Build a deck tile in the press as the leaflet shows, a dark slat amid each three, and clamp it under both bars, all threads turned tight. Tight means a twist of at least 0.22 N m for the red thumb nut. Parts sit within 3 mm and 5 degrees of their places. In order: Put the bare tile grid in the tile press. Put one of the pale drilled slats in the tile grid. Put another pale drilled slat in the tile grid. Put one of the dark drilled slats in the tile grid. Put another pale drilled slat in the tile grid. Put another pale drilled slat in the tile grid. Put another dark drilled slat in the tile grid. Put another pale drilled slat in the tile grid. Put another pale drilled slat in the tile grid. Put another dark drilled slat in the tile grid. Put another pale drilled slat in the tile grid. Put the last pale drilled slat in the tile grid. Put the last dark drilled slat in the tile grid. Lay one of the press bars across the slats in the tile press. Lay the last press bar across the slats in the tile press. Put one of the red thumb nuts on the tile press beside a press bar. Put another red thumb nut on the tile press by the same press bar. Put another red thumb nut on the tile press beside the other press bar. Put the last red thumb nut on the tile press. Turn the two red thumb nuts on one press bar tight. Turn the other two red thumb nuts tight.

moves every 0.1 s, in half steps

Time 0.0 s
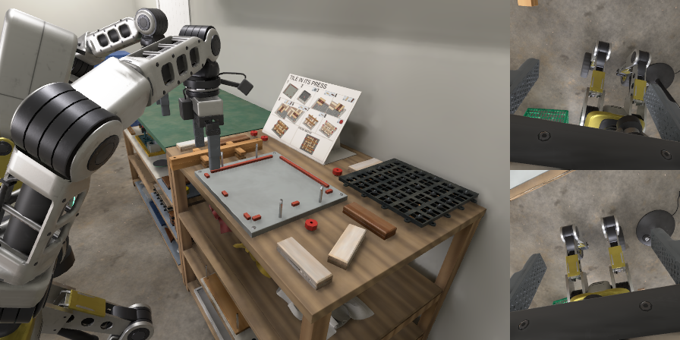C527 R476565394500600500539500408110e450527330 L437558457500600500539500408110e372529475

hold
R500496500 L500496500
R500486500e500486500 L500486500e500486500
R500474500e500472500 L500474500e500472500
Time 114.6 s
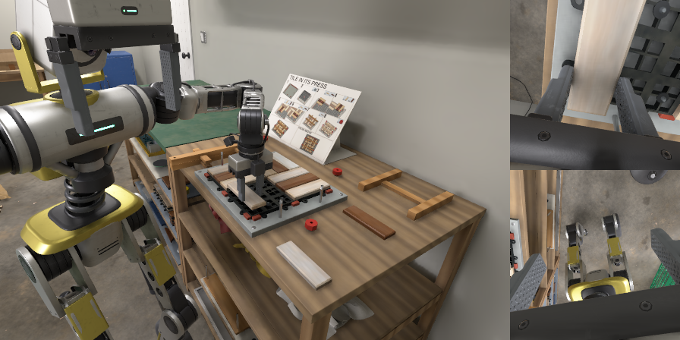C527 R464526339500600500441500419110e395489327 L499612428500600501585499552045e496558500

L498522501
L498520501
L500514500
L500508500
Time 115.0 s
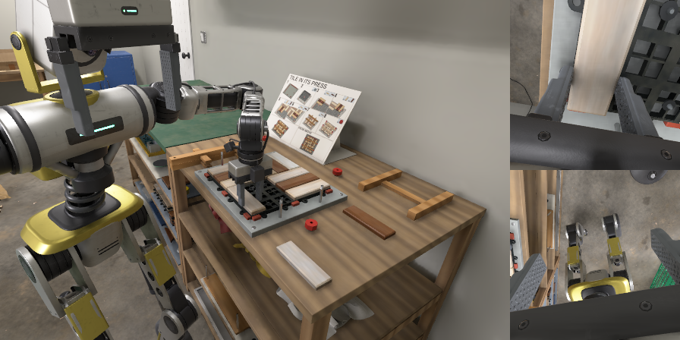C527 R464526339500600500441500419110e395489327 L499615428500600501585499552045e496559499

L500506500500502500510
L500502500500502500509
L500502500500500500500
hold
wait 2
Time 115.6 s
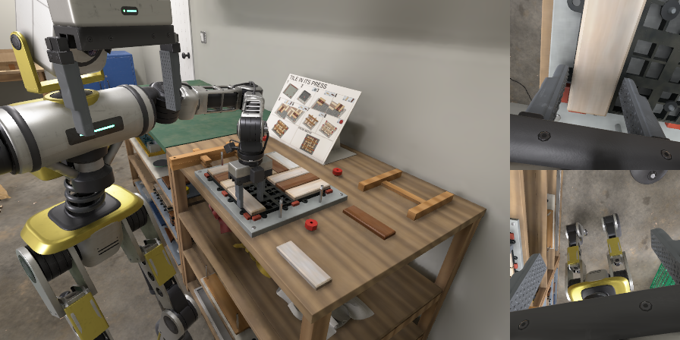C527 R464526339500600500441500419110e395489327 L499616428500600500586500552054e496559499

L501472497
L507442489500500500510
L524428461e533492456
L542430433
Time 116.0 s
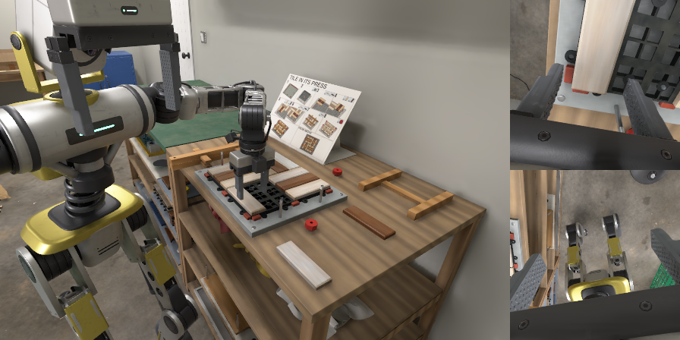C527 R464526339500600500441500419110e395489327 L501606424500600500586500552064e500558496

L556454409
L562482397
L566496389
L568500389
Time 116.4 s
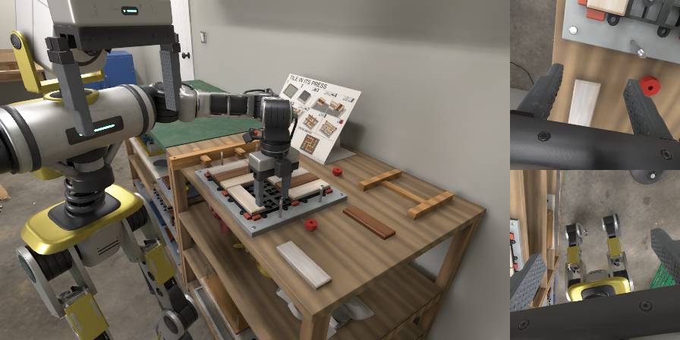C527 R464526339500600500441500419110e395489327 L514599402500600501586500551064e511560472

L568504389
L569510391e512492390
L563528401
L554548418
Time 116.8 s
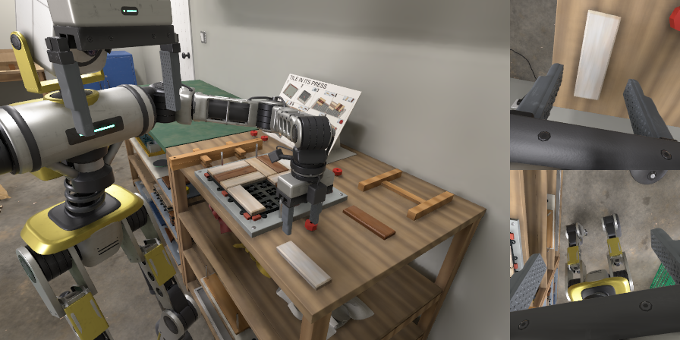C527 R464527339500600500441500419110e395489327 L527601382499600501586500552064e514560448

L535558449
L516556478
L506536494
hold
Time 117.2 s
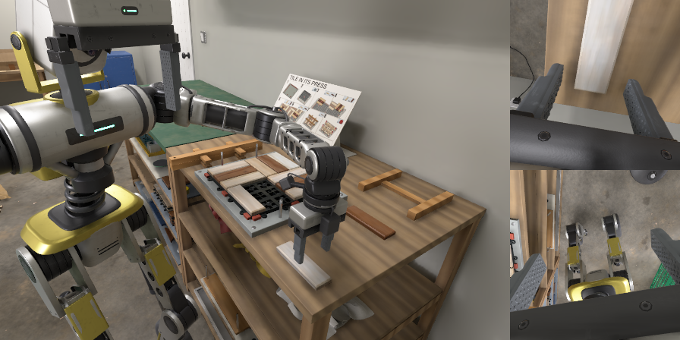C527 R464526339500600500441500419110e395489327 L533612372500600501586500551064e512564440

hold
hold
L503526503500496500496
L503550503500494500500
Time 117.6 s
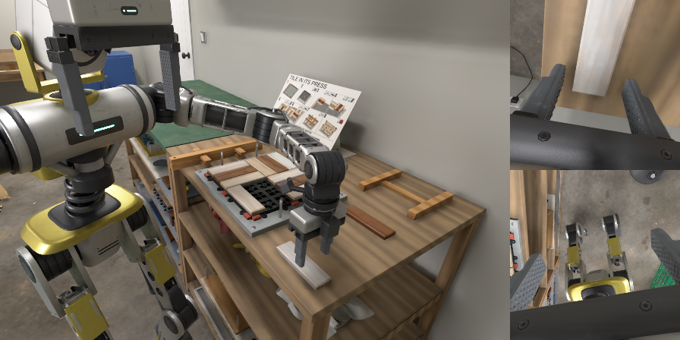C527 R464526339500600500441500419110e395489327 L533616372500600501585500553060e512565441

L501554504
L501542502
L500526500
hold
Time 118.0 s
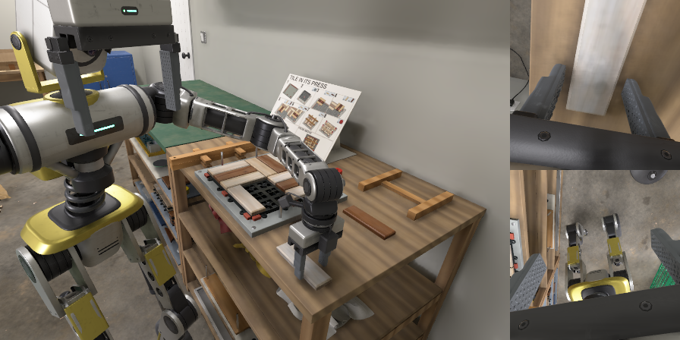C527 R464526339500600500441500419110e395489327 L534623373500600500584500554060e511569441

hold
L500498500498500501476
hold
L500500500500500500500
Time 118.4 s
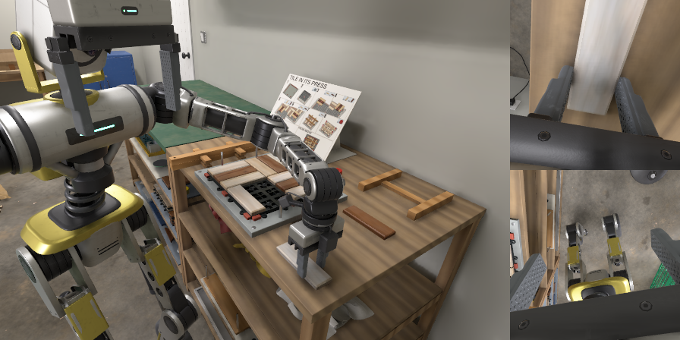C527 R464526339500600500441500419110e395489327 L534623373500600500584500554045e511569441

hold
hold
hold
L500472500
L499440504500498500500
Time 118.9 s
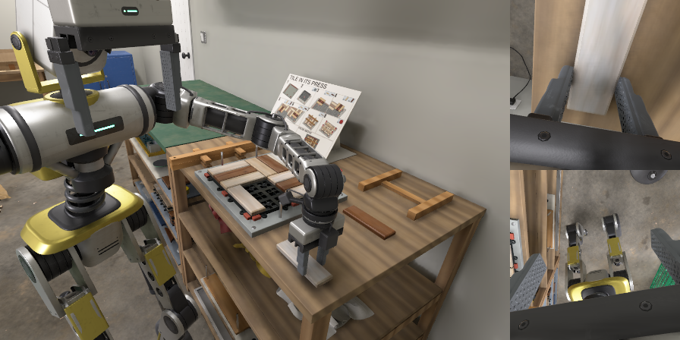C527 R464527339500600500441500419110e395489327 L534619373500600500584500554045e512568441

L497412516500482500500
L492402530500466500500
L487422546500448500500e509470541
L484452557501436502500e505484555
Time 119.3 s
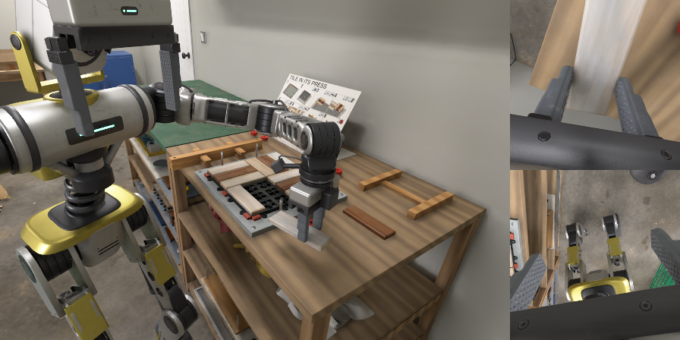C527 R464526339500600500441500419110e395489327 L531602380501600500564500577045e513561448

L484478564501430502500e501496563
L484492564501428502500e498498561
L482498562501428502500e494504563
L484500562500430500500e491506559
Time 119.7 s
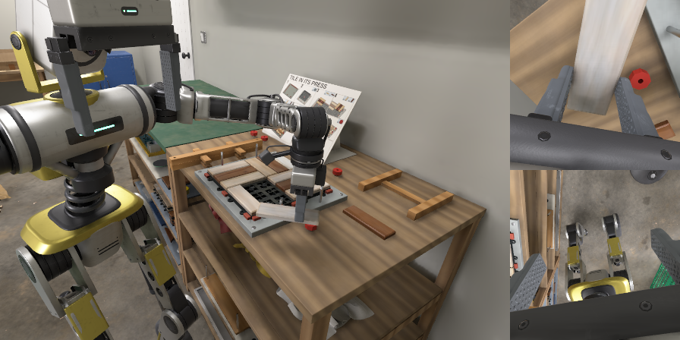C527 R464527339500600500441500419110e395489327 L528599394500600499516501599045e513561461

L484500562500430500500e489504558
L484500562501428502500e486496563
L484500562501428502500e484496562
L484500564501430502500
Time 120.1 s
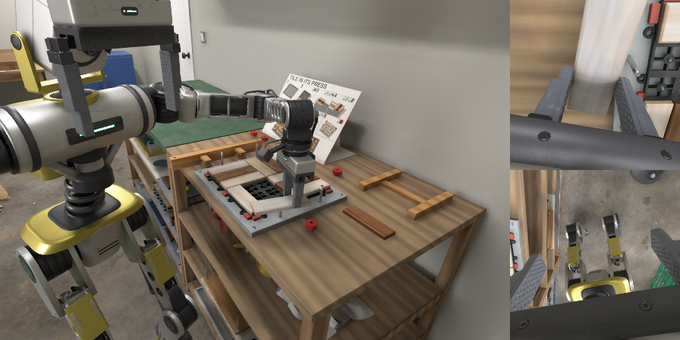C527 R464527339500600500441500419110e395489327 L524600408500600499463501593045e510561475

L482500564501430502500
L484500562500428500500
L483500560500428500500
L484500562501430502500
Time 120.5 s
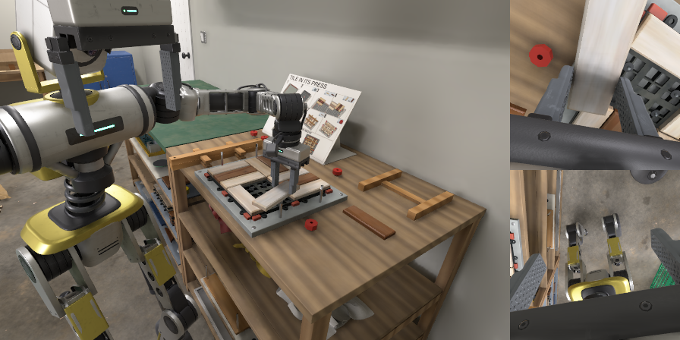C527 R464526339500600500441500419110e395489327 L520600421501600499421501561045e504559489

L484500564501430502500
L484500562500430500500
L484500562500428500500
L484500562501428502500
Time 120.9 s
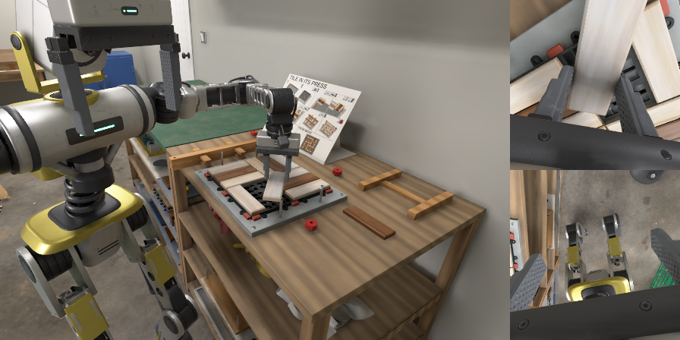C527 R464526339500600500441500419110e395489327 L517600435501600500401501511045e495555502

L484504562501430502500
L484508562500430500500
L483522560500432500500
L486536555500440500500
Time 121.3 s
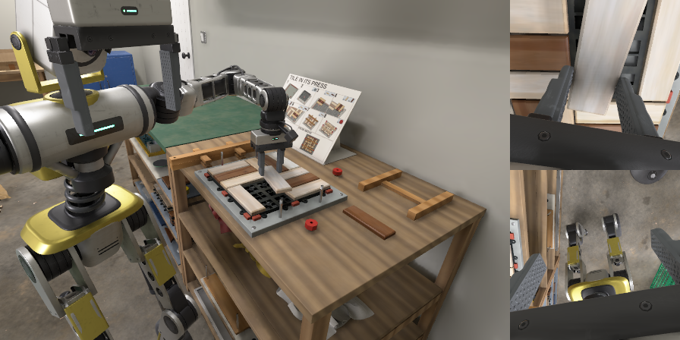C527 R464526339500600500441500419110e395489327 L513603448500600500408500461045e483549512

L490546536501458502500
L496546520501478502500
L498530507500492500500
hold
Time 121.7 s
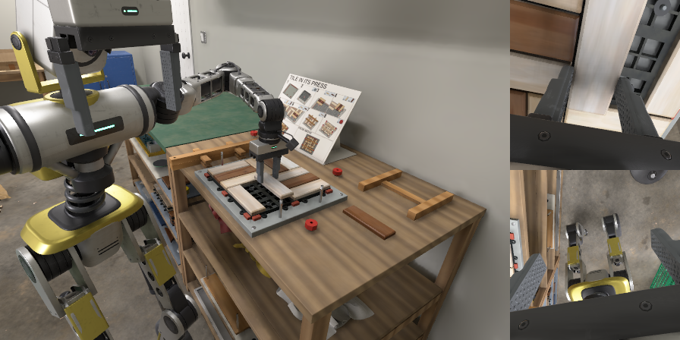C527 R464526339500600500441500419110e395489327 L512611452500600500415500447045e478546515

L500500500
hold
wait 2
L500506500
L502512499
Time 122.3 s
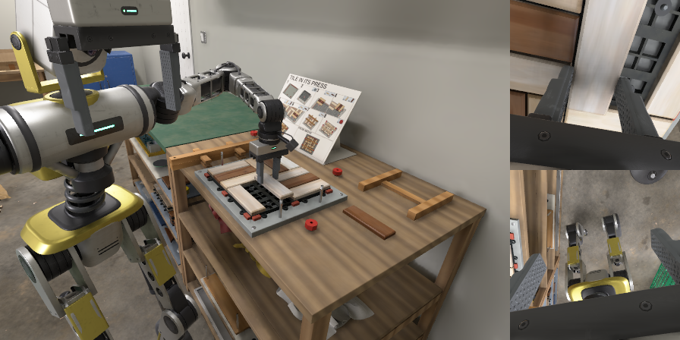C527 R464526339500600500441500419110e395489327 L512612452500600500415500447045e478546515

L502514499
L502512499
L500510500
L500508500500500500510
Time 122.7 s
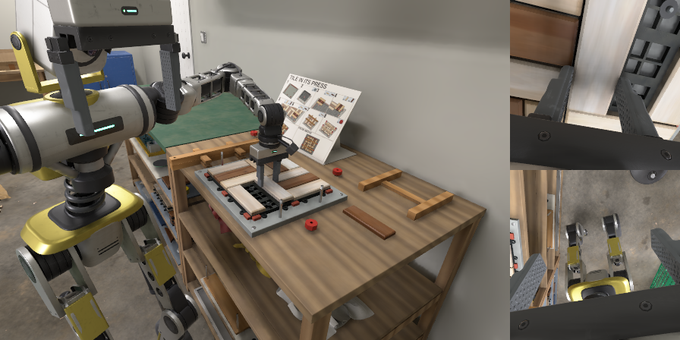C527 R464526339500600500441500419110e395489327 L513615452500600500415500447046e479547515

L500504500500500500509
hold
hold
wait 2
L503474497
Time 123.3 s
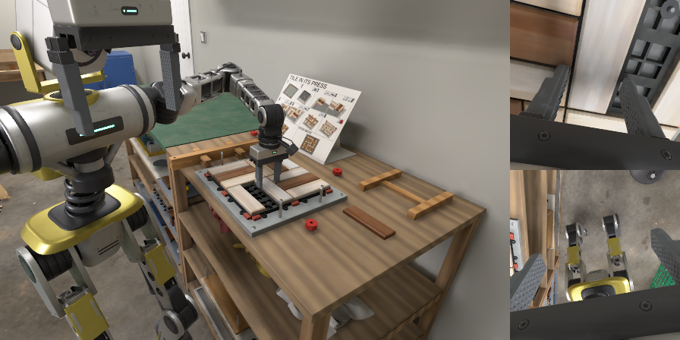C527 R464526339500600500441500419110e395489327 L513614452500600500415500447054e479547515

L511448495500500500510
L535434485
L561436475
L585456463
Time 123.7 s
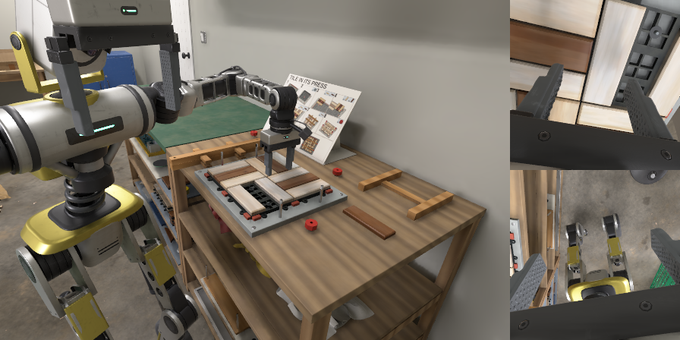C527 R464526339500600500441500419110e395489327 L522601448500600500415500447064e484549512

L601480456e578538434
L609494454e574534422
L611498453501498497500e567526419
L609502454
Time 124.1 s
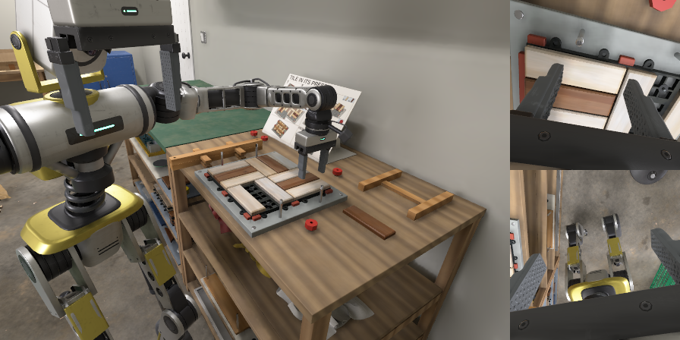C527 R464527339500600500441500419110e395489327 L546599438499600500415499447064e500557496

L609502454
L607506454
L606512457
L595530462
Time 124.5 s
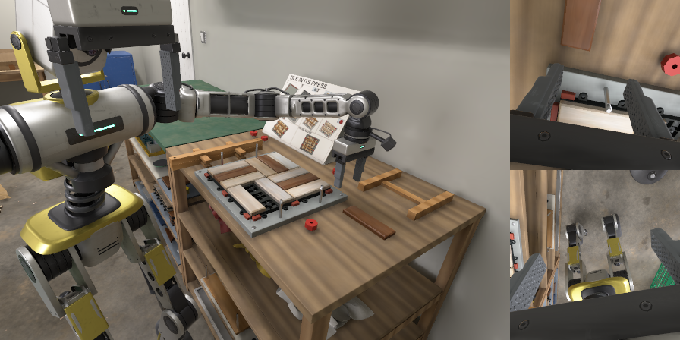C527 R464526339500600500441500419110e395489327 L568601428499600500415499447064e511559473

L580548467
L552554480
L525552492
L509534501
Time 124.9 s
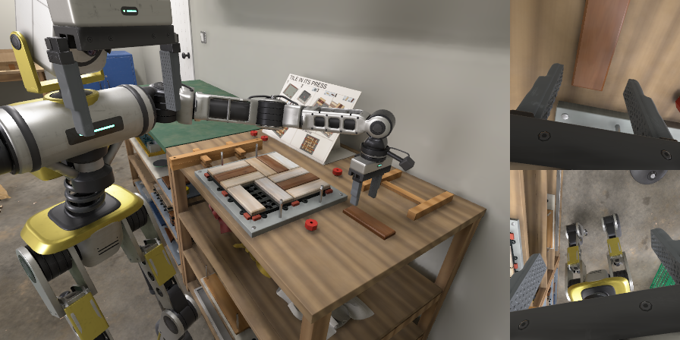C527 R464526339500600500441500419110e395489327 L577611425499600500415500447064e513560457

hold
hold
hold
L503526501500500500496
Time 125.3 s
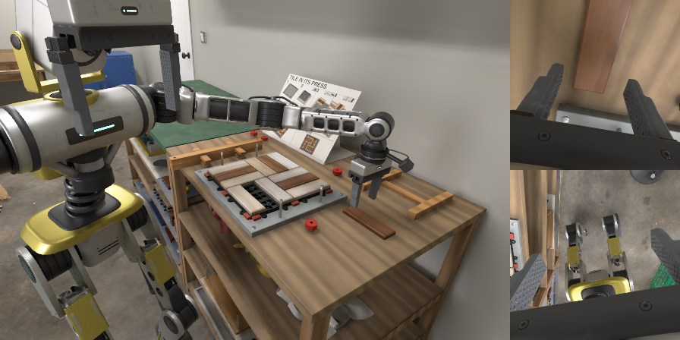C527 R464526339500600500441500419110e395489327 L578612425500600500415500447063e513561458

L503552501
L500556500
L500542500
L500524500
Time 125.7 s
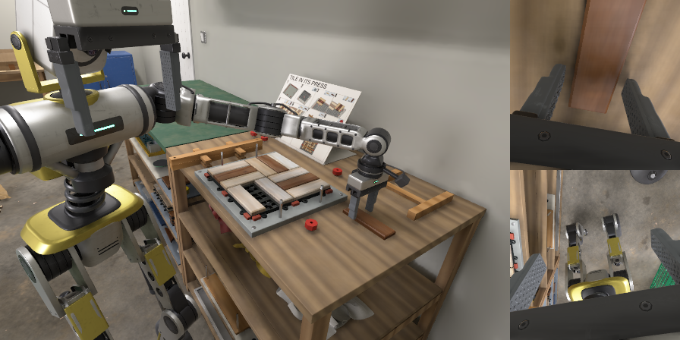C527 R464526339500600500441500419110e395489327 L578622425500600500415500447060e513565456

hold
hold
L500500500500500500476
hold
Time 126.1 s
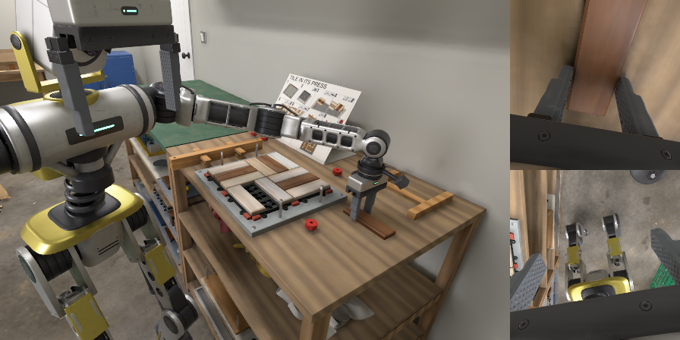C527 R464526339500600500441500419110e395489327 L578623425500600500415500447045e513566456

L500500500
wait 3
L500470500
L497438499
L483410493500502500500e504460526
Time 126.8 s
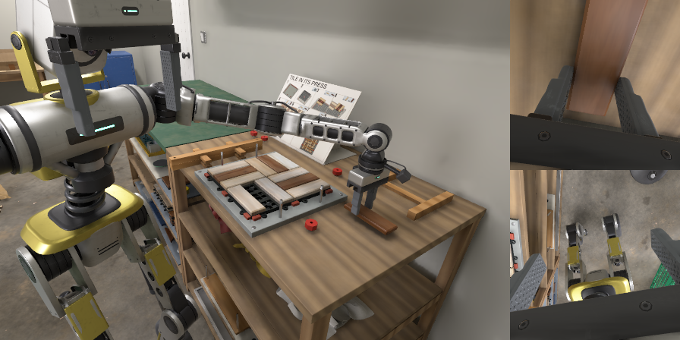C527 R464527339500600500441500419110e395489327 L578619425500600500415500447045e513564457

L463400488500506500500
L433422481500510500500
L409454472501514502500
L396478467501518502500
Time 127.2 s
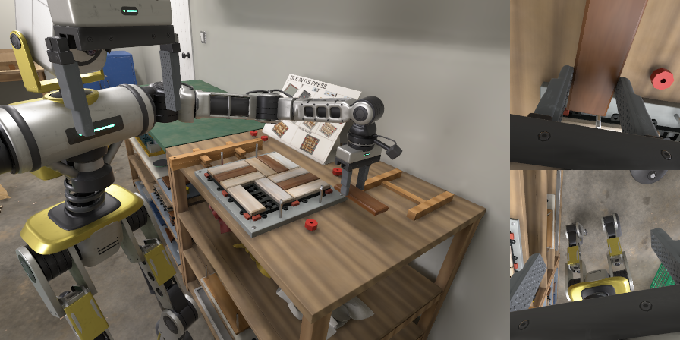C527 R464526339500600500441500419110e395489327 L564600420501600501412501453045e512559468

L389492465499518503500
L403500471499516503500
L426502479501512502500
L456502486
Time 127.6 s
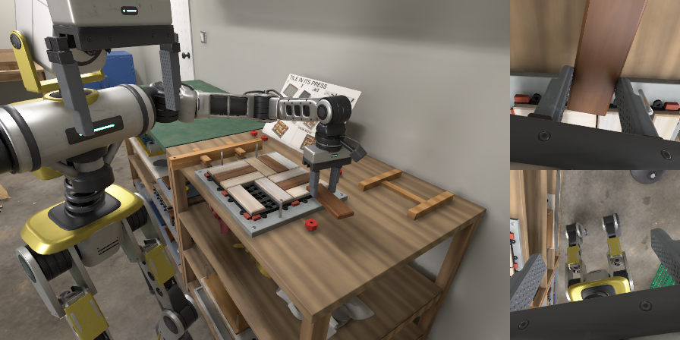C527 R464526339500600500441500419110e395489327 L544599414501600501407501464045e510561475

L484502495499502503500
hold
hold
hold
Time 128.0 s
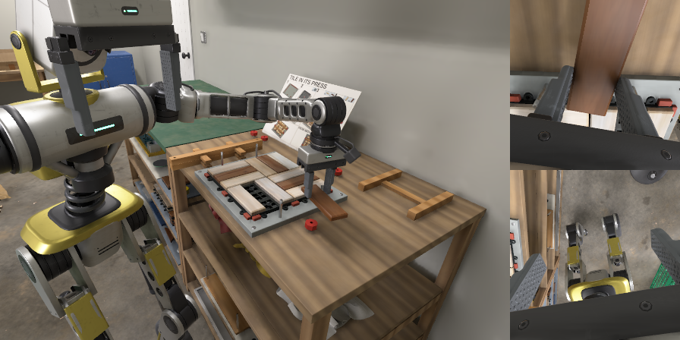C527 R464526339500600500441500419110e395489327 L542600414500600500407500464045e509561476

hold
L499500498
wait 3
B500500506
B500500519
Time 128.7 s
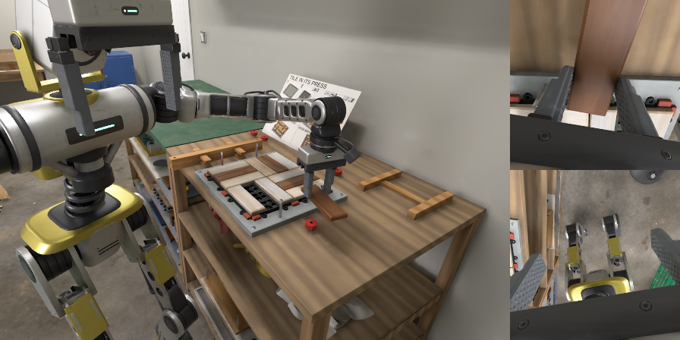C527 R464526339500600500442500419110e395489327 L542600414500600500407500464045e509562476

B500500535
B500500550
R501500502 L501500502 B500500560
R501500502 L501498502 B500500566
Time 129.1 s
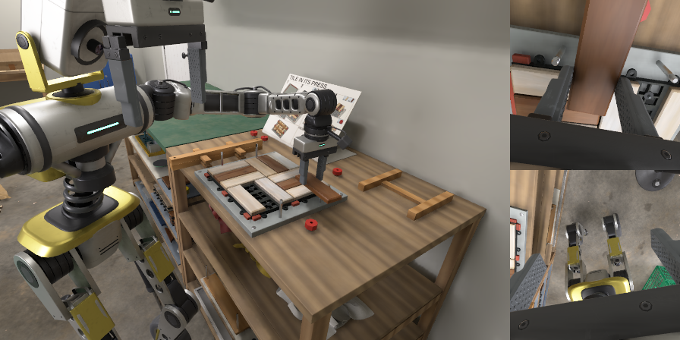C527 R474527349500600500454500411110e408489328 L541600435500600500413500451045e499562491

R501500502 B500500567
B500500564
L500500500 B500500556
B500500543
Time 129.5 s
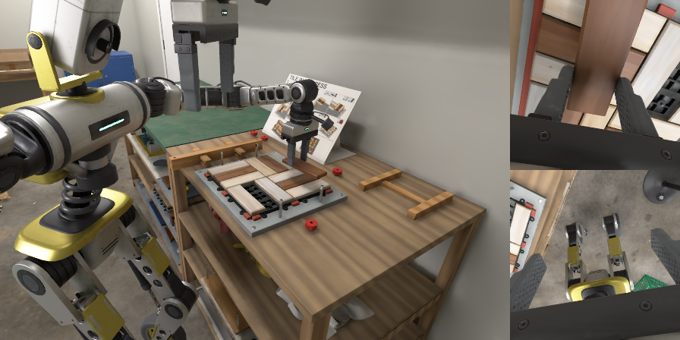C527 R485526366500600500472500404110e424489332 L534599462500600500424500435045e483561510

B500500527
L499500498 B500500511
R499500496 L501500496
hold
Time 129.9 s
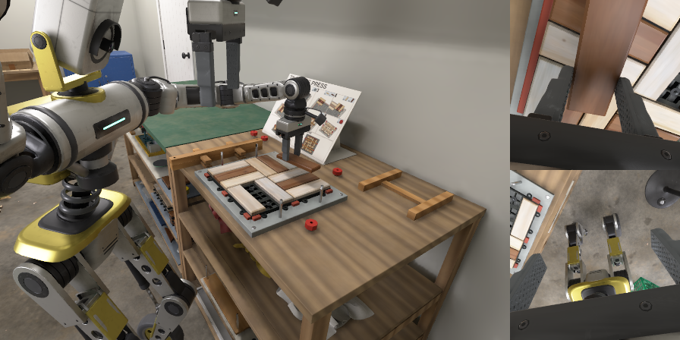C527 R488527370500600500476500403110e428489333 L531600469500600500427500432045e478562514

hold
hold
L476500482500504500500
L448502460500510500500
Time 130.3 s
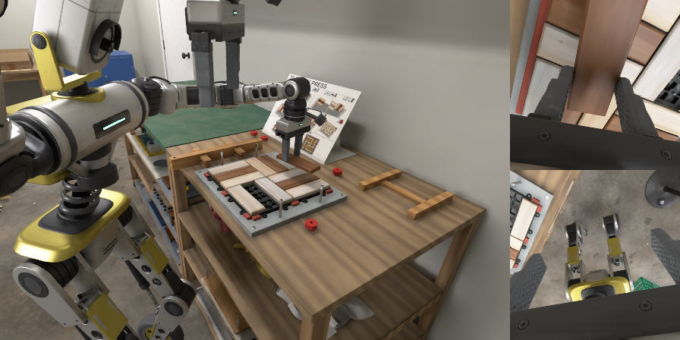C527 R488526370500600500476500403110e428489333 L530600467500600500426500433045e478562514

L421504441500516500500
L405506429500518500500
L402520426500518500500
L410536434499518503500
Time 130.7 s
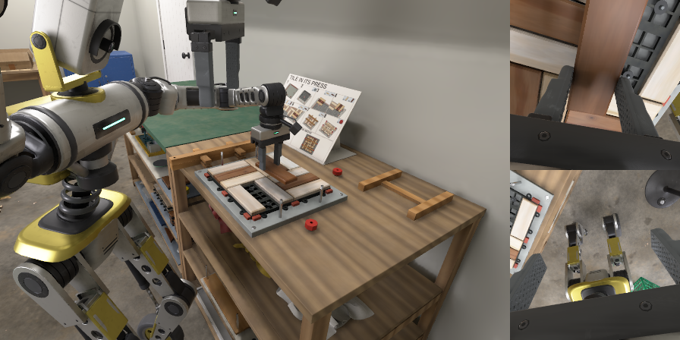C527 R487526370500600500476500403110e428489333 L511602453501600501418501442045e477564514

L438548456499512503500
L470550478
L489532491
L497510497500502500500
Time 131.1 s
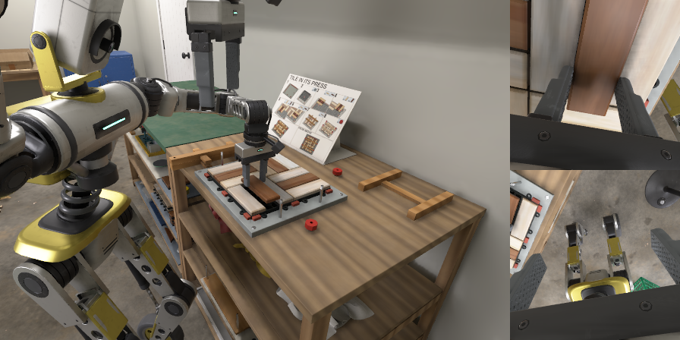C527 R487526370500600500476500403110e428489333 L502611446500600500415500447045e477569513

hold
hold
hold
hold
L502506499
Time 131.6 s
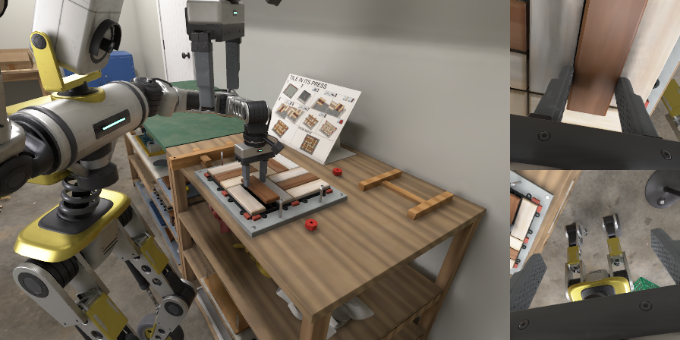C527 R487526370500600500476500403110e428489333 L502611446500600500415500448045e477569512

L501512497500498500500
L501516497
L500514500
L501510502
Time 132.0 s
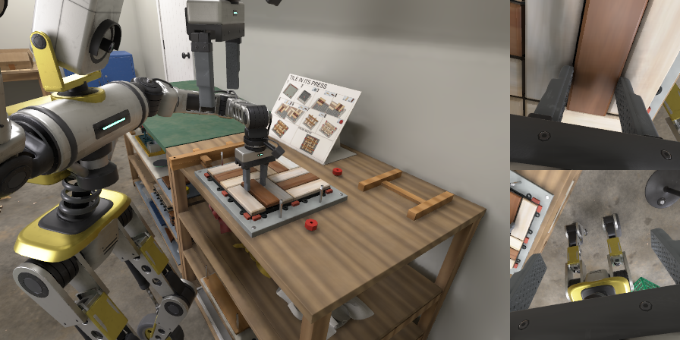C527 R487526370500600500476500403110e428489333 L502614446500600500415500447045e477570512

L501508502500500500510
L500504500500500500509
hold
hold
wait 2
